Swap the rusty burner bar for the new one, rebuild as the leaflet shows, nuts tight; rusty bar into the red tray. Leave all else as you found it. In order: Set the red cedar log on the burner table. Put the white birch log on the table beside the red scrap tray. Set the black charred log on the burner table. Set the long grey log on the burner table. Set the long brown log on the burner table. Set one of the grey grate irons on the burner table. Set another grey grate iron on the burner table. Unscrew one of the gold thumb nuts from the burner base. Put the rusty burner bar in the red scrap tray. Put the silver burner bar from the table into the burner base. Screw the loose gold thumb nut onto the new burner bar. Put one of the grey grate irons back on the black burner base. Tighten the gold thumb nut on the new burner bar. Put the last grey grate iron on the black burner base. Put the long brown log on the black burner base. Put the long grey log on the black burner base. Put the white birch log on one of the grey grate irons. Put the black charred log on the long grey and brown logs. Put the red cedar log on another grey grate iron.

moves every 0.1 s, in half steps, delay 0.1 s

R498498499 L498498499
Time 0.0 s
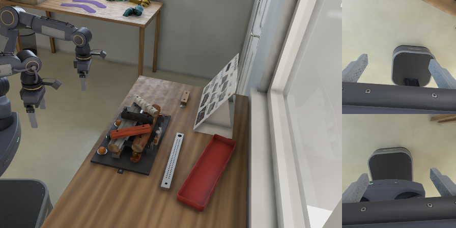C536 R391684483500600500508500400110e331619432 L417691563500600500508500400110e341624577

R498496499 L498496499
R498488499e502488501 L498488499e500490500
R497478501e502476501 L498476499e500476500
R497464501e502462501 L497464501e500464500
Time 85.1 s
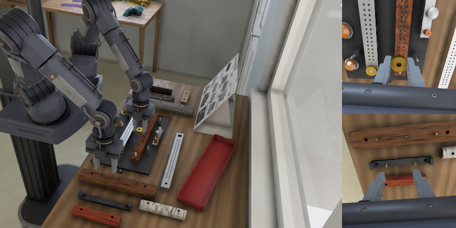C536 R464694432500600500598500478049e408580438 L488702498500600499595499470027e442589529

R544524629 L515484640500558500500
R542524628 L515484635501556498500
R543524630 L516482638501558498500
R543522630e583524536 L515482640502558501500
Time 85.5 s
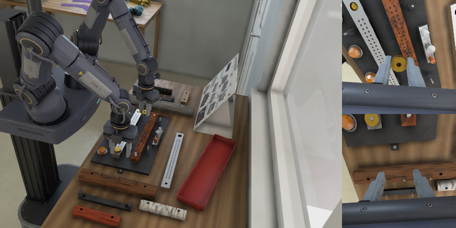C536 R474699458500600500598500478049e421582442 L491699526500600499575499434027e449579549

R545522627 L516482638502558501500
R545522627 L514484637502556501500
R544524629 L516482638501558498500
R543524626 L515484635501556498500
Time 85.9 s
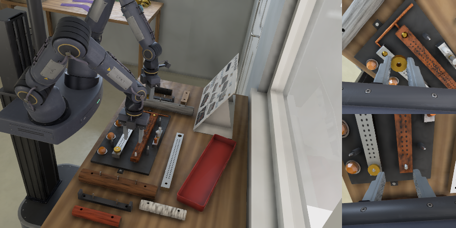C536 R483704485500600500598500478049e439587451 L494696554500600499543500410027e452574572

R543524623 L515484635502556501500
R539530617 L515484635502556501500
R530552589 L516482629500554500500
R518572557 L514484621501552498500
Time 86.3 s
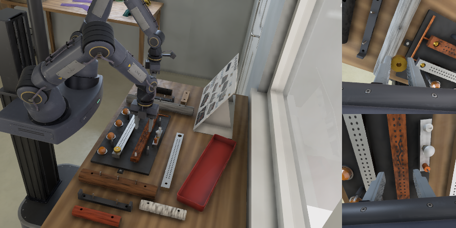C536 R492710509500600500598500478049e454594467 L497693582500600499505499400027e450573592

R508570523 L510488591503540499500
R501552505501500498460 L506490559503528499500
R498528499501500498460 L500494528
R498510496500500500460 L500496509500506500500
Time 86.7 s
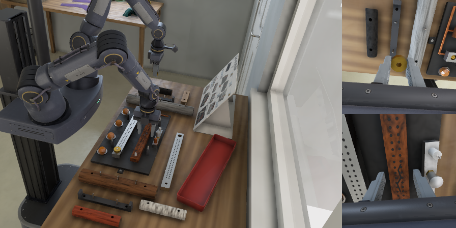C536 R493724515500600500598500478049e463603476 L500690599500600500479500402027e447573602

R497500498500500500460
R498498499500500500466
hold
R498498499
hold
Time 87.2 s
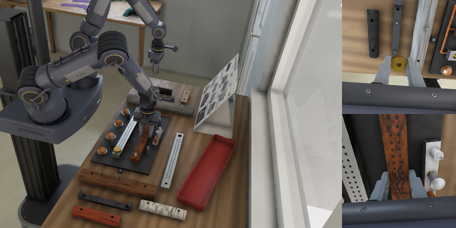C536 R493724515500600500598500478033e463604476 L500690600500600500478500402027e447573602

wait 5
R498498496
hold
hold
hold
R497480498
R498456496
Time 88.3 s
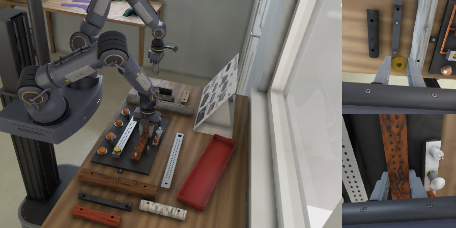C536 R493724514500600500598500478033e463604476 L500690600500600500478500402027e447573602

R501426494
R510414490499502497500
R539430467499504495500
R569458447498506492500
